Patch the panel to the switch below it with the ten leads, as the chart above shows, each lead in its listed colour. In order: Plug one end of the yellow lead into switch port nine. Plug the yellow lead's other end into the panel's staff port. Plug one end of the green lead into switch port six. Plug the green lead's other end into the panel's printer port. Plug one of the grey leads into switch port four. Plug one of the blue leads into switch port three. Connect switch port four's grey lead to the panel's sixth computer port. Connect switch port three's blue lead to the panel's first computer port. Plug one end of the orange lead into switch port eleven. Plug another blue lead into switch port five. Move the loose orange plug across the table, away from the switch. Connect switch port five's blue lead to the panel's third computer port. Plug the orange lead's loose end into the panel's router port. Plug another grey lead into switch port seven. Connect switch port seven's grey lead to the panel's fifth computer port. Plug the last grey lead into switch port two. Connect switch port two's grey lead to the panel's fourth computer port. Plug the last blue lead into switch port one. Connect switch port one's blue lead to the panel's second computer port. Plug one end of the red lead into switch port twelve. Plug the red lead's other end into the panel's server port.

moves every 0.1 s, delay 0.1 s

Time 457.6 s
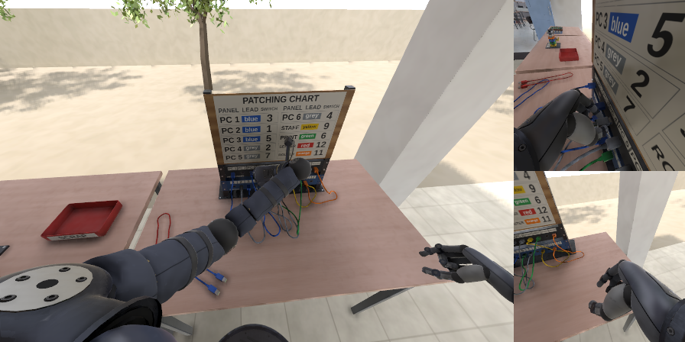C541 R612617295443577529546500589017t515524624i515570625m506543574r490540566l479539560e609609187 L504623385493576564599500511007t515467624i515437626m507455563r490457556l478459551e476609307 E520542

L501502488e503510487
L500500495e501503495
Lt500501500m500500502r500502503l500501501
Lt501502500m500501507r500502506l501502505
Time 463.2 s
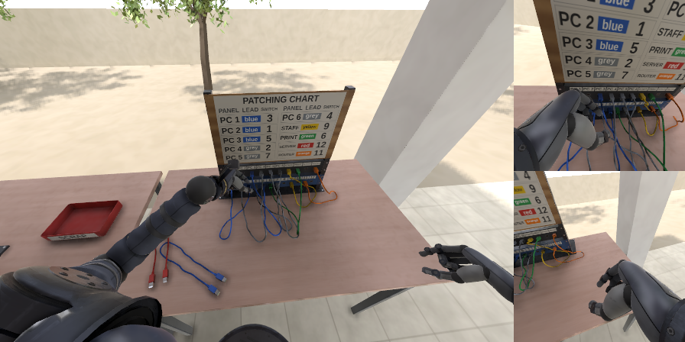C541 R612617295443577529546500589017t515524624i515570625m506543574r490540566l479539560e609609187 L491612358566573518526500403018t515476624i515430625m507456574r490460566l479461560e407615285 E520542

L500500500500501500500
hold
hold
Le506506497
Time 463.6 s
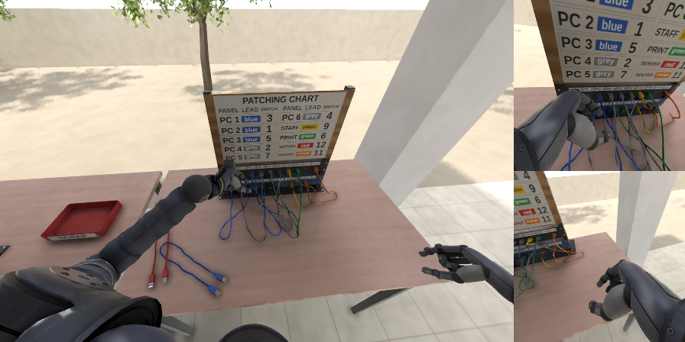C541 R612617295443577529546500589017t515524624i515570625m506543574r490540566l479539560e609609187 L491612357566573516523500403018t515476624i515430625m507456574r490460566l479461560e404613284 E520542

Le516515492
Le524521488
Le527521487
Le529520487
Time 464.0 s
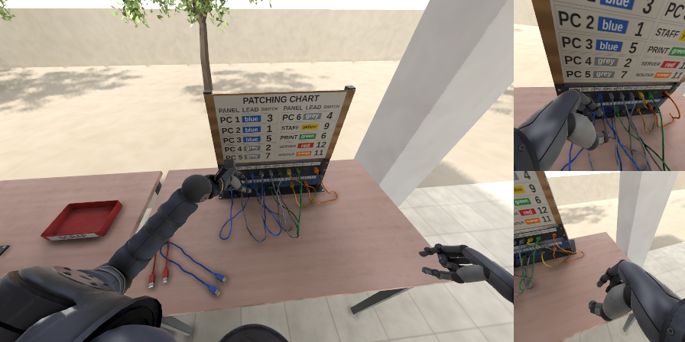C541 R612617295443577529546500589017t515524624i515570625m506543574r490540566l479539560e609609187 L491612357566573516523500403018t515476624i515430625m507456574r490460566l479461560e410619281 E520542

Le527517489
hold
hold
L498501497500501500500
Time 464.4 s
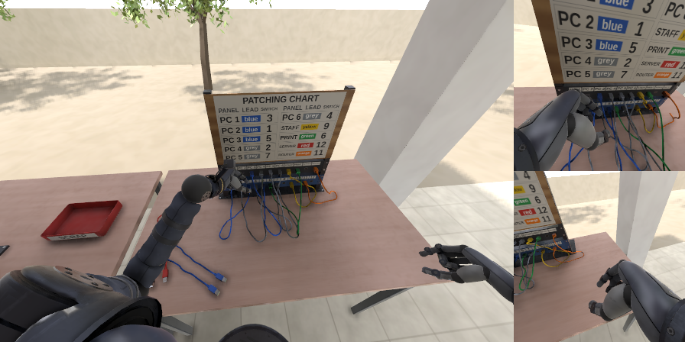C541 R612617295443577529546500589017t515524624i515570625m506543574r490540566l479539560e609609187 L491612357566573516523500403018t515476624i515430625m507456574r490460566l479461560e420625277 E520542

L492506485500505500500
L485512471500510500500
L479517463500513499500
L477520460500515499500
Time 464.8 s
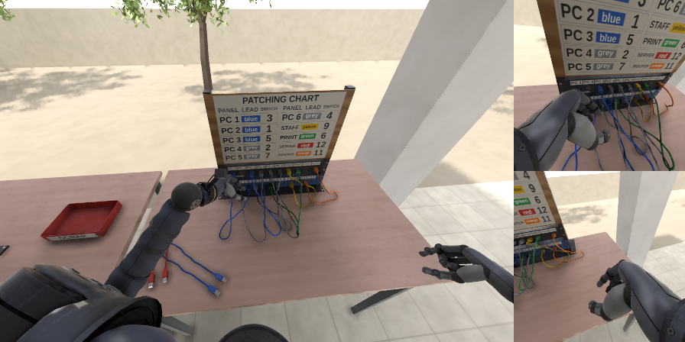C541 R612617295443577529546501589017t515524624i515570625m506543574r490540566l479539560e609609187 L486616349568573509513500401018t515476624i515430625m507456574r490460566l479461560e413624270 E520542

L478521460500516500500
L479523461500515500500
L479524462499515499500e467469459
L478526462499515499500e470466464
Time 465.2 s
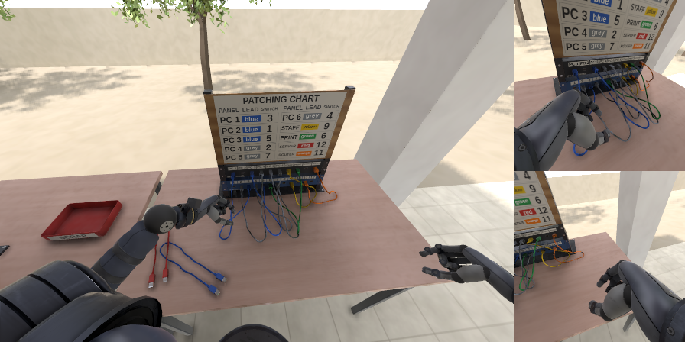C541 R612617295443577529546500589017t515524624i515570625m506543574r490540566l479539560e609609187 L477625330568573494490500400018t515476624i515430625m507456574r490460566l479461560e395614250 E520542

L479527463500515500500e473464471
L480529464500515500500e478466478
L481531465500516500500e484472483
L483532466500515500500e492482484
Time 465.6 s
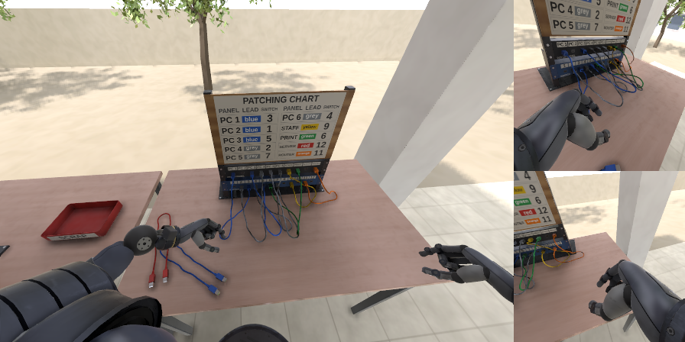C541 R612617295443577529546500589017t515524624i515570625m506543574r490540566l479539560e609609187 L468638314566572478468500405018t515476624i515430625m507456574r490460566l479461560e384600237 E520542

L486531469500510500500
L490530473
L496525481
L500517490
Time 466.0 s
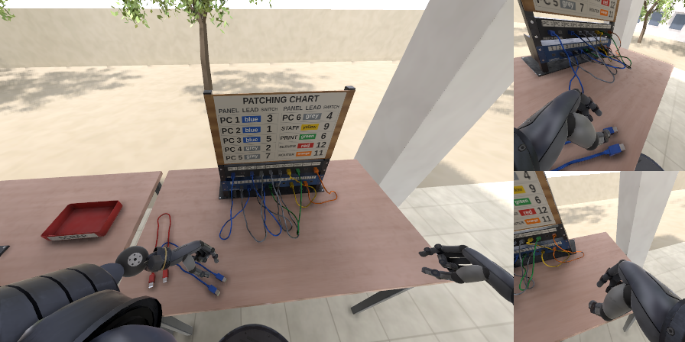C541 R612617295443577529546500589017t515524624i515570625m506543574r490540566l479539560e609609187 L463651301563572471458500409018t515476624i515430625m507456574r490460566l479461560e383595228 E520542

L501509496499501500500
hold
hold
hold
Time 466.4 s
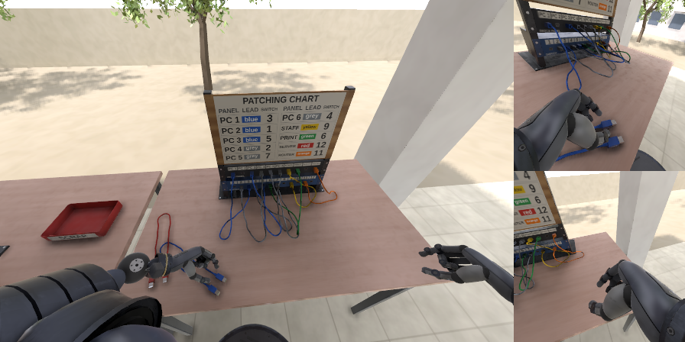C541 R612617295443577529546500589017t515524624i515570625m506543574r490540566l479539560e609609187 L463655299563572470457500410018t515476624i515430625m507456574r490460566l479461560e385596226 E520542

L508508500
L514517500
L511519500
L505515500
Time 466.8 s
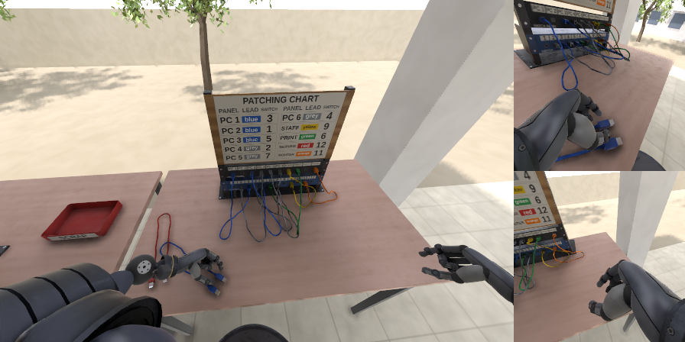C541 R612617295443577529546500589017t515524624i515570625m506543574r490540566l479539560e609609187 L467659299563572469456500410018t515476624i515430625m507456574r490460566l479461560e387599228 E520542

L501509500
hold
Lt499499500
Lt500493499i501506499m500500499r500500499l500500499
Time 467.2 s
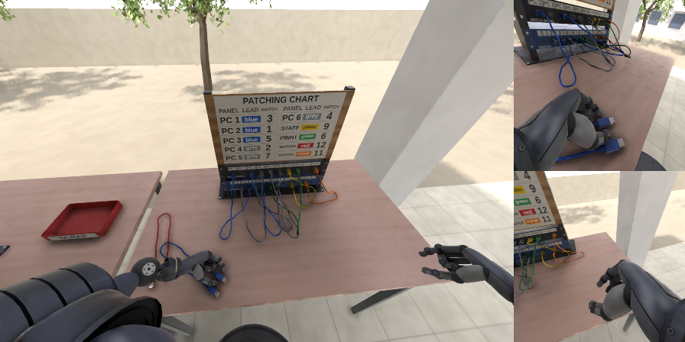C541 R612617295443577529546500589017t515524624i515570625m506543574r490540566l479539560e609609187 L467662299563572470457500410018t516476624i515430625m507456574r490460566l479461560e388602228 E520542

Lt500488497i501512497m500500497r500500497l500500497
Lt501482495i502518495
Lt501485496i502514496m500500497r500500497l501500497
Lt500491498i501508498m500500497r500500497l501499497
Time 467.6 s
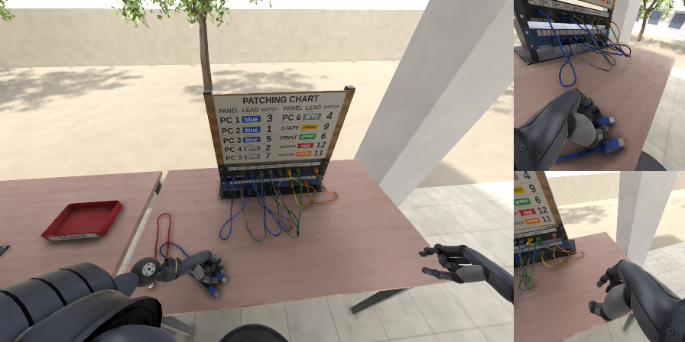C541 R612617295443577529546500589017t515524624i515570625m506543574r490540566l479539560e609609187 L467662299563572470457500410004t516466622i516440623m507456571r490460563l479461557e388602228 E520542

Lt500497500i500503500m500500497r500500497
Lt500499500i500501500m500500497r500500497l500500498
Lt500496499i500504499m500500497r500500497l500500498
Lm500500497l500500498
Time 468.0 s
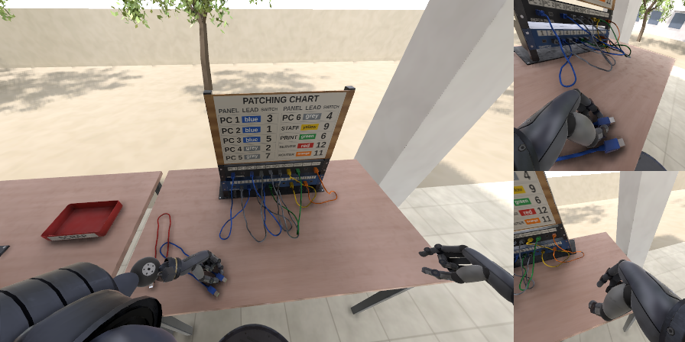C541 R612617295443577529546500589017t515524624i515570625m506543574r490540566l479539560e609609187 L467662299563572470457500410005t516467623i516439624m507456567r491460560l479461554e388602228 E520542

Lm500500497r500499497l500499498
Li501504499m500500497
Lm500499498l500499499
L500498500r499499499l500499499
L499488501
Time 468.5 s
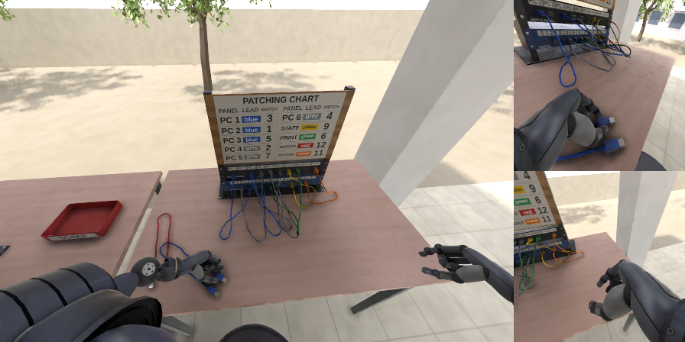C541 R612617295443577529546500589017t515524624i515570625m506543574r490540566l479539560e609609187 L467662299563572470457500410005t515467623i516439624m507456563r491459557l479459552e388602228 E520542

L498477503500499500500r499498499
L497473505500493500500l500499500
L496474507500487500500
L494477509501483500500
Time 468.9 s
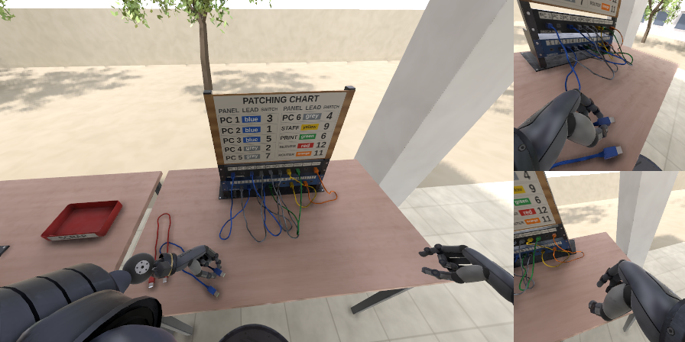C541 R612617295443577529546500589017t515524624i515570625m506543574r490540566l479539560e609609187 L466653301564572474463499407005t515467623i516439624m507455563r490457556l478458551e386598227 E520542

L493480510501482500500t501496499
L493483512500481501500
L492485514500481501500
L492487516500482500500
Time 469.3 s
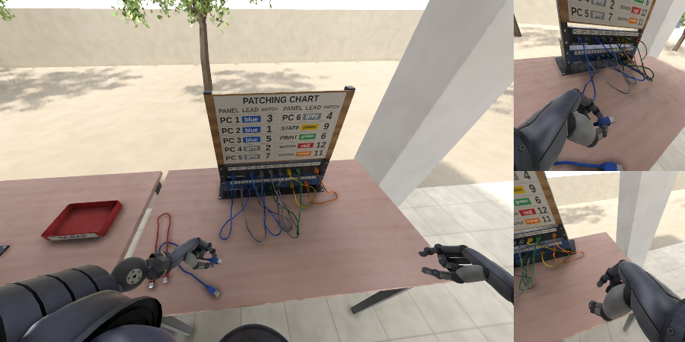C541 R612617295443577529546500589017t515524624i515570625m506543574r490540566l479539560e609609187 L463645306568573493490500400005t516467623i516439624m507455563r490457556l478458551e391598216 E520542

L493489517500482500500
L493491518500481501500
L493492518500481501500
L493493518500482501500e534522498
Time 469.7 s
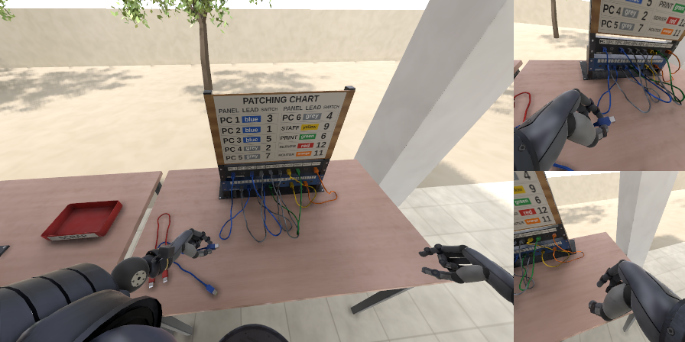C541 R612617295443577529546500589017t515524624i515570625m506543574r490540566l479539560e609609187 L460640315567573512518500402005t516467623i516439624m507455563r490457556l478458551e407607208 E520542

L494494519500482501500e525519504
L495495520500482501500e522518508
L495495520500481500500e523518512
L497496520499481500500e523519515
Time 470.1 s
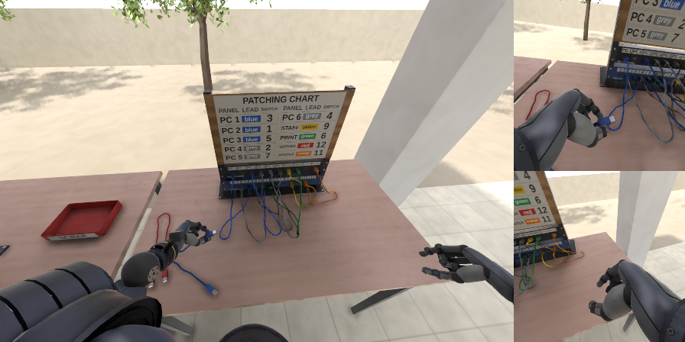C541 R612617295443577529546500589017t515524624i515570625m506543574r490540566l479539560e609609187 L457637324560574530544500410005t516467623i516439624m507455563r490457556l478458551e419616209 E520542

L499497521499482501500e524520519
L500497522500482501500e524519522
L500499522500481501500e522519525
L501499522500481501500e520518528
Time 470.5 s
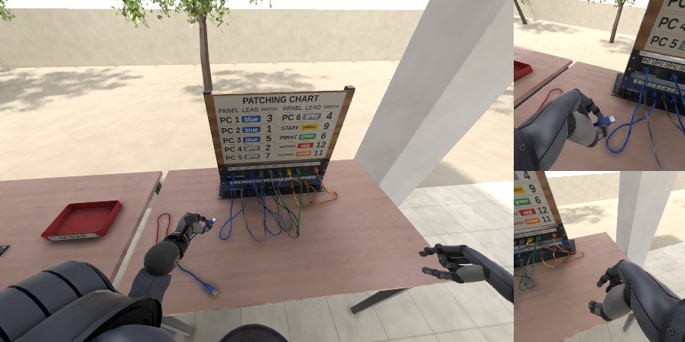C541 R612617295443577529546500589017t515524624i515570625m506543574r490540566l479539560e609609187 L456636334550574545568499426005t516467623i516439624m507455563r490457556l478458551e429624217 E520542

L503499522499481501500e519516531
L505501522499482501500e518513534
L507501522500482501500e516512536
L508502522500481501500e515510539
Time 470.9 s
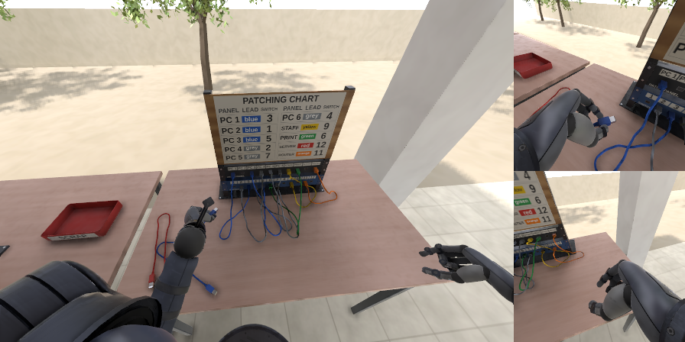C541 R612617295443577529546500589017t515524624i515570625m506543574r490540566l479539560e609609187 L457636344534575556585500448005t516467623i516439624m507455563r490457556l478458551e438631231 E520542

L509502522499481501500e513508542
L510503521499482500500e512505543
L511504521499482500500e513503543
L513504520499482500500e514500544
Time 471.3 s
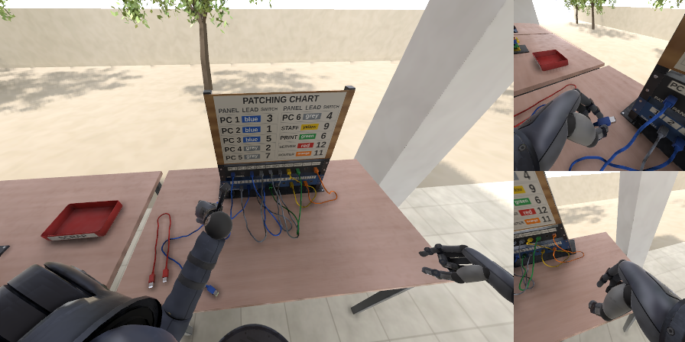C541 R612617295443577529546500589017t515524624i515570625m506543574r490540566l479539560e609609187 L460637354517576563597500474005t516467623i516439624m507455563r490457556l478458551e443635248 E520542

L515504518499481500500e522498540
L517504517499481500500
L521505517499483500500
L527508521500489500500e525491534
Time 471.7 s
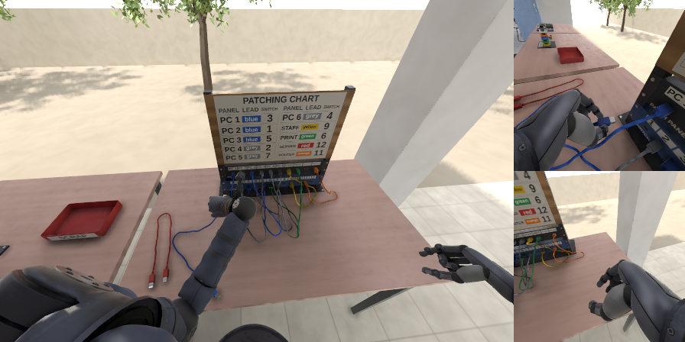C541 R612617295443577529546500589017t515524624i515570625m506543574r490540566l479539560e609609187 L466639362498576564600500503005t516467623i516439624m507455563r490457556l478458551e453634265 E520542

L529511526500495500500t500496499e516489535
L514513527500498500500t500495499i500505499
L499512524t501493498i501507498
L494507518t501495499i500506499
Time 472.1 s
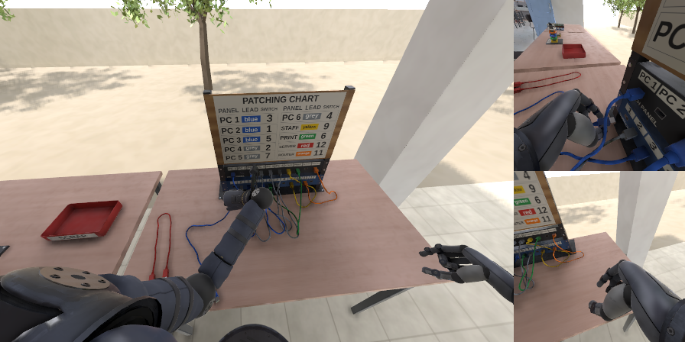C541 R612617295443577529546500589017t515524624i515570625m506543574r490540566l479539560e609609187 L474644373493576564599500511005t515466623i516439624m507455563r490457556l478458551e462630278 E520542

L497502513i500505499
L499501508
L500500504t501495499i501506498
hold
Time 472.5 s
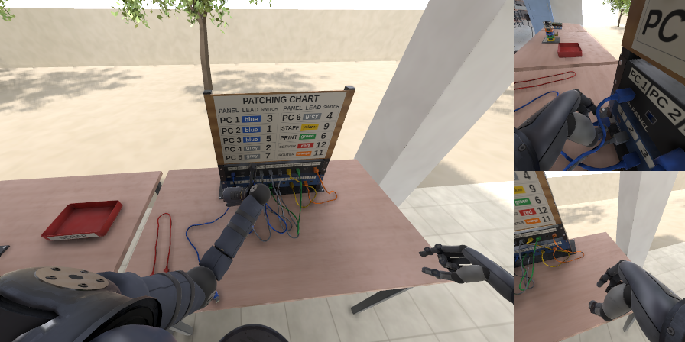C541 R612617295443577529546500589017t515524624i515570625m506543574r490540566l479539560e609609187 L473645378493576564599500511004t515466623i515439625m507455563r490457556l478458551e462628282 E520542

L499500501
hold
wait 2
L500500500
L501500500499498500500
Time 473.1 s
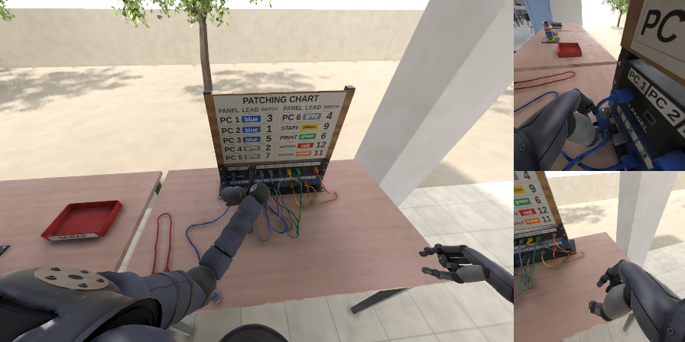C541 R612617295443577529546500589017t515524624i515570625m506543574r490540566l479539560e609609187 L473645378493576564599500510004t514466623i516439624m507455563r490457556l478458551e462628283 E520542

L501501501499496500500
L501501504500496500500
L501501506
L500500507
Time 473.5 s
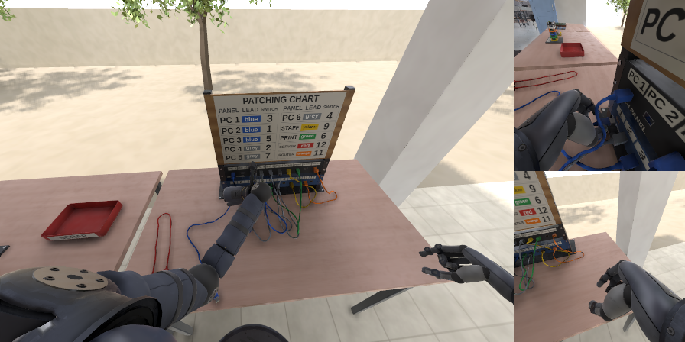C541 R612617295443577529546500589017t515524624i515570625m506543574r490540566l479539560e609609187 L473645379491577564599500514004t514466623i516439624m507455563r490457556l478458551e464628284 E520542

L500500507
L500500507
L501500508t502492498i501508498
L501500507t503491497i502510497
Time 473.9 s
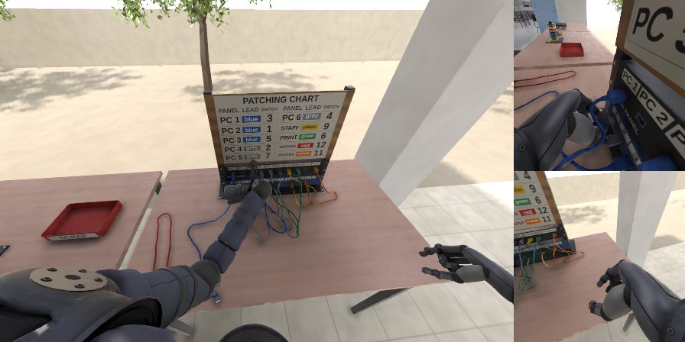C541 R612617295443577529546500589017t515524624i515570625m506543574r490540566l479539560e609609187 L473645381490577563599500515004t513466623i516439624m507455563r490457556l478458551e465626286 E520542

L501500505t503489497i502512497
Lt503488496i502514495
Lt504486496i503516495
Lt504485495i503517494
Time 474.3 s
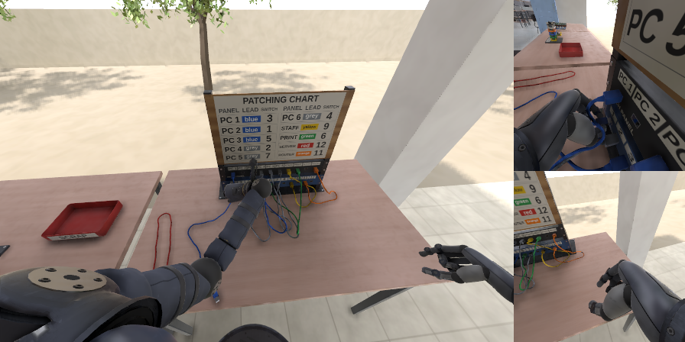C541 R612617295443577529546500589017t515524624i515570625m506543574r490540566l479539560e609609187 L473645383490577563599500515003t513464623i516439625m507455563r490457556l478458551e465626288 E520542

hold
Lt504485495i502518494
L501501503500500502500
L501502504500500505500
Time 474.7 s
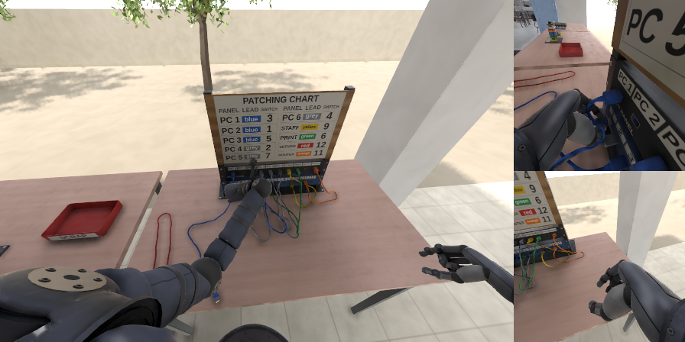C541 R612617295443577529546500589017t515524624i515570625m506543574r490540566l479539560e609609187 L473645383490577563599500515002t513464623i516439625m507455563r490457556l478458551e465626288 E520542

L501502505500500502500
L500502506500500494500
L499502506500500492500
L500502506500501499500
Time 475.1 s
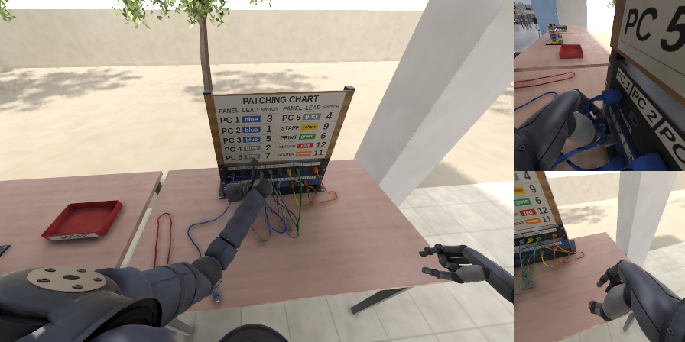C541 R612617296443577530546500589017t515524624i515570625m506543574r490540566l479539560e609609188 L473645383490577563599500516002t512463623i515438625m507455563r490457556l478458551e466626288 E520542

L501502506500501503500
hold
L500502506500500501500
hold
